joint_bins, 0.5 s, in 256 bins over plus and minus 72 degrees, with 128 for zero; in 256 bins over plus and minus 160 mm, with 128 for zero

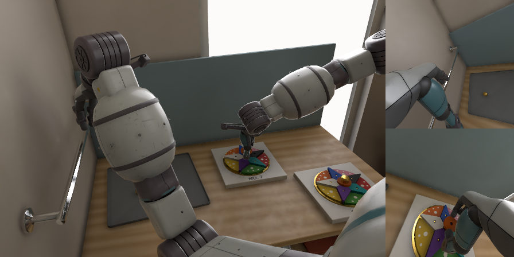R joints 92 65 -112 114 40 -85 121, 589 -433 70, 1 -3 -100, 50 -86 3, 22, tips 24 28 133, 25 87 135, 9 55 86. L joints 54 -10 -6 106 -10 -115 3, 723 71 360, 0 0 -100, -100 0 0, 119, tips 21 14 152, 30 -130 154, 6 -130 154. Torso joints 561. Base. Camera 104 377 723, 60 -63 -50, -74 -67 -5

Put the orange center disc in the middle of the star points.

127 128 128 127 128 129 128 43 128 128 128 128 128 128 128 128 128 128 128 128 128 128 128 128 255 128 128 128 128 128 128 128 128 128 128 128 128 128
